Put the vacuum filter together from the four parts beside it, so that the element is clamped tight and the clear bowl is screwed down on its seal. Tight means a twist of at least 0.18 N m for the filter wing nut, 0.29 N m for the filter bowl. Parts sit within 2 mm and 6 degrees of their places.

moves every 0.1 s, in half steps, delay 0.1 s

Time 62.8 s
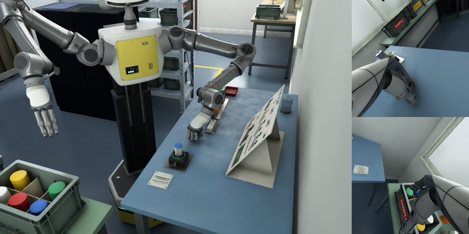C532 R379637466500600500544500410104t509490633i525612635m507613635r489613631e324544554 L517708529500600499574500567002t517462623i519435624m507453580r489457571e588628610

Lt500495498r500500497
L499494502t500496499m500500496r500500497
L499488502t500497500i500502500m500500497r500500497
L499474502500498500500m500500497
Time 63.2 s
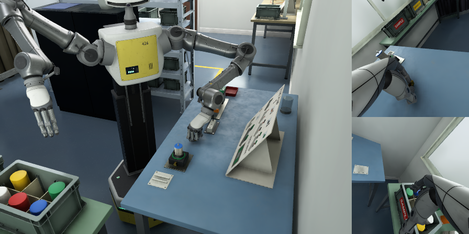C532 R379637466500600500544500410104t509490633i525612635m507613635r489613631e324544554 L517707529500600500574500567001t518462622i519436623m507453576r489456568e588628610

L501458503500494500500t500497499r500499498
L497432496500484500500t500498499
L491402486500468500500
L481390468500454500500e498482479
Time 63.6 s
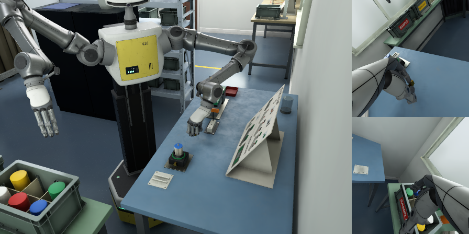C532 R379637466500600500544500410104t509490633i525612635m507613635r489613631e324544554 L517699529500600500571500571001t518461622i518435624m507453574r489456565e589624611

L468396443500444500500t500497499i501504498e484494440
L453420417500438500500t500496499m500499499
L441450396500436500500t500495499i501505498r500500499
L437480387498438499500t500495498m500499498r500499498
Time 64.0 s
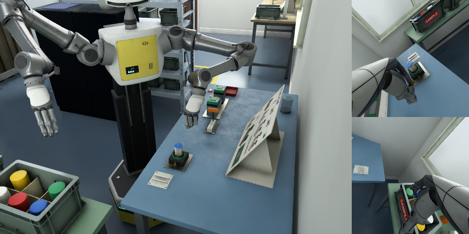C532 R379636466500600500544500410104t509490633i525612635m507613635r489613631e324544554 L509677515500600500534500594002t518462622i519436623m507452573r489455565e586623601

L436498388499446497500t500495498m500500498
L447510410499458497500t500495498m500500498r500499498
L466518444496474498500t500495499m500500498
L483522476496488498500t500495499i501505498
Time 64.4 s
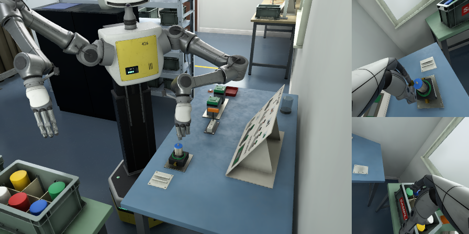C532 R379637465500600500544500410104t509490633i525612635m507613635r489613631e325544554 L498678494500600501499499600001t518461622i519436623m507452571r489454563e570632575

L496518495t500495499e488510489
L502510501t500496498
L501504503t499497499i500503499m500500501r500500501
L499502502t499497499m500500502r500501502
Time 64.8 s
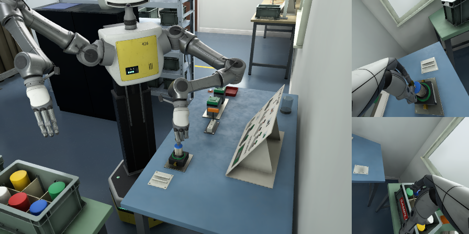C532 R379636466500600500544500410104t509490633i525612635m507613635r489613631e325544554 L497681492501600500496500600001t518461622i519436623m507452570r489454562e567634572

Lt499497499m500501503
Lt500497499
hold
hold
hold
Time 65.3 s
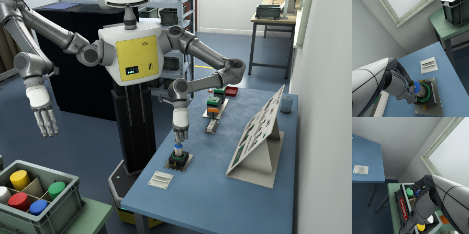C532 R379637466500600500544500410104t509490633i525612635m507613635r489613631e325544554 L496681491501600500496500600001t518462623i519436624m507453573r489455564e566635572

L499500502
L496500503
L496500503t499497499r500500501
L499500502t499497499
L501504503t499497499
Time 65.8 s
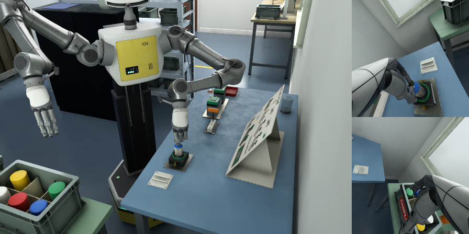C532 R379637466500600500544500410104t509490633i525612635m507613635r489613631e325544554 L496681491501600500496500600001t518462623i519436624m507453573r489455564e566635571

L501506503t499497499
L501504503t499497499
Lt499497499
L501500503t499497499
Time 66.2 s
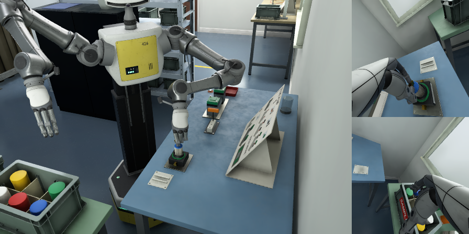C532 R379637466500600500544500410104t509490633i525612635m507613635r489613631e325544554 L496682491501600500496500600001t518462623i519436624m507453573r489455565e566636571

Lt499497499
Lt499497499
Lt499497499
Lt499497499
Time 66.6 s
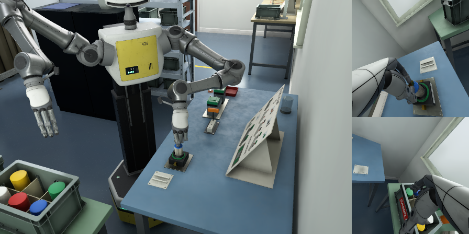C532 R379637466500600500544500410104t509490633i525612635m507613635r489613631e325544554 L496683491501600500496500600001t518462623i519436624m507453573r489455565e566636571

L500502504t499497499
L500506504500504500500t499497499
L501506503500530500500t499497499
L503502504500562500500m500500501
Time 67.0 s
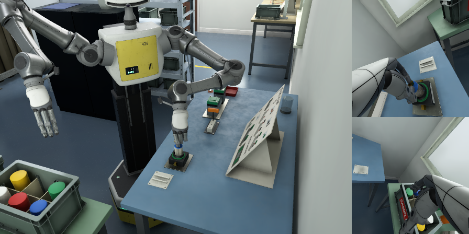C532 R379637466500600500544500410104t509490633i525612635m507613635r489613631e325544554 L495684491501600500499500600001t518461622i518435624m507453573r489455565e566636572

L504498505500594500500
L504500505501612503500t500497499e528390499
L504498502501606503500i501505498m500499499e508350475
L507494499500588504500i501506498r500500499e487370464
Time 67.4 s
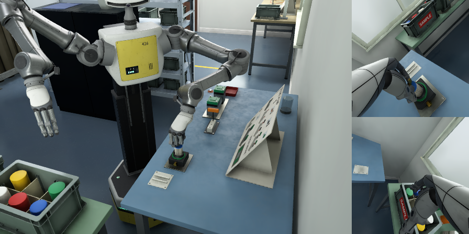C532 R379636466500600500544500410104t509490633i525612635m507613635r489613631e325544554 L496684492502600500563499578000t518460622i518435624m507453573r489455565e572623574

L508494497499578502500t500497499m500499498r500499498
L505494498499584502500t500497499m500500498
L503494499501592503500t500497499m500500498r500499498
L503496499503600504500t500497499
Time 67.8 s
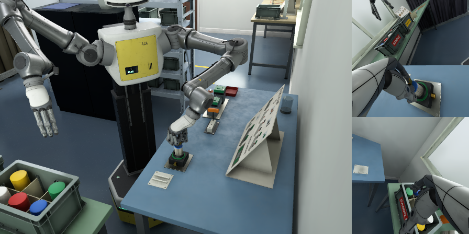C532 R379637466500600500544500410104t509490633i525612635m507613635r489613631e325544554 L496684491501600499596499528000t518460622i518435624m507452571r489454563e568608567

L501496498502610501500e419534429
L498496499500620500500
L498494499501624498500
L498494499503618499500e382504428
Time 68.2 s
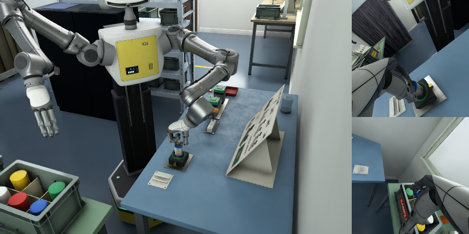C532 R379637466500600500544500410104t509490633i525612635m507613635r489613631e325544554 L496684491499600498587500451000t518460622i518435624m507452570r489454562e554616555

L497494501504602497500
L496494503502574496500
L498496504501538498500
L499496502501514498500
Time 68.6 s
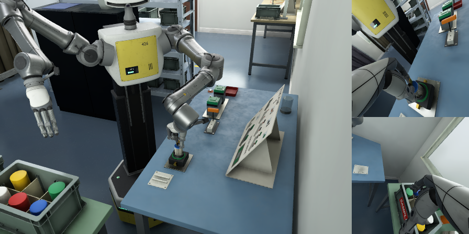C532 R379637465500600500544500410104t509490633i525612635m507613635r489613631e325544554 L496684490499600500544500410001t518461622i518435624m507452570r489454562e536617544

hold
hold
L498494504t500498499i501503498
L498492504t500499500i500501500
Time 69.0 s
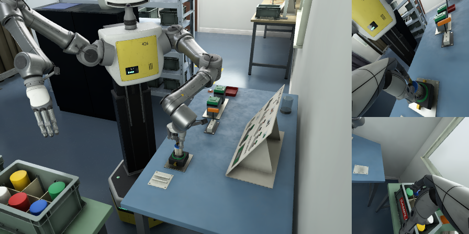C532 R379637466500600500544500410104t509490633i525612635m507613635r489613631e325544554 L496684490500600500538501407001t518461622i518435624m507452570r489454562e534617543

L499492502t500501500i500499500
hold
L500494500t500501500i500499500
L504494497t500501500i500499500
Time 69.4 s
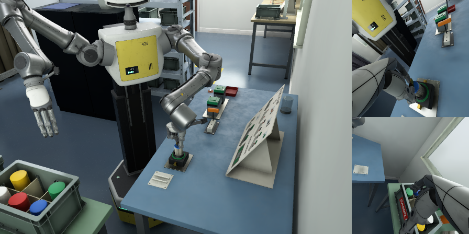C532 R379637466500600500544500410104t509490633i525612635m507613635r489613631e325544554 L496683490500600500538501407003t518462622i518434624m507452570r489454562e534616543

L505492494t499504500i499496500
L505492491t499508500i499493499m500501504r500501504
L505490491t498511500i498490498m500500506r500501505
L505490491t498512500i498488498m500500507r500501506
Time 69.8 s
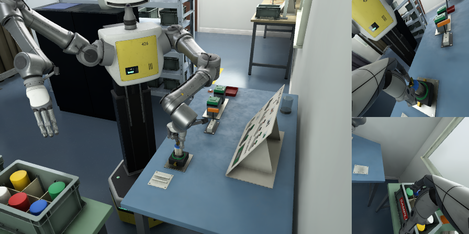C532 R379637466500600500544500410104t509490633i525612635m507613635r489613631e325544554 L496682488500600501538501407012t517468622i517427624m507453573r489455564e532616542

L505490489t498511500i499490500m500500505r500501505
L505490489498500499500t498511503i499492504m500500504r500501504
L505490489t497511506i500496507r500501502
L505490491t497512509i500495509
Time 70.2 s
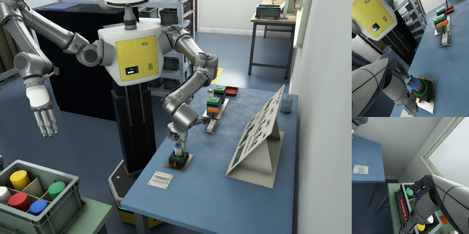C532 R379637466500600500544500410104t509490633i525612635m507613635r489613631e325544554 L497680485500600500538500407033t514482624i516414626m507453579r489456571e529615541

Lt498509507i500493507
L502496501
Lt500501501
hold
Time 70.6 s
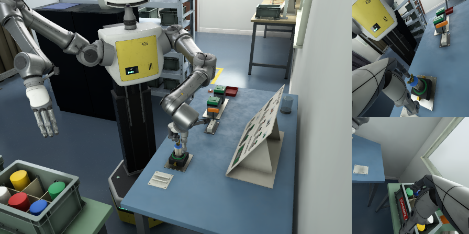C532 R379637466500600500544500410104t509490633i525612635m507613635r489613631e325544554 L498679484500600500538500407047t512493633i516406635m507453580r489456571e527614540

Lt500499500
L508498506e496494498
L515498510
L526498507
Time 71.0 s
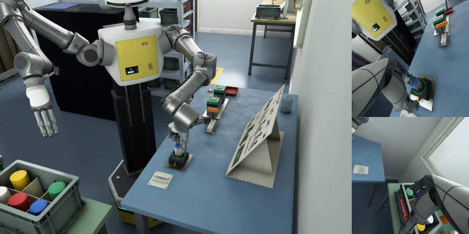C532 R379637466500600500544500410104t509490633i525612635m507613635r489613631e325544554 L499679484500600500538500407046t512492633i516406635m507453580r489456571e528614540

L530498498
L528498485i501502500
L518498473
L503500468i502505500
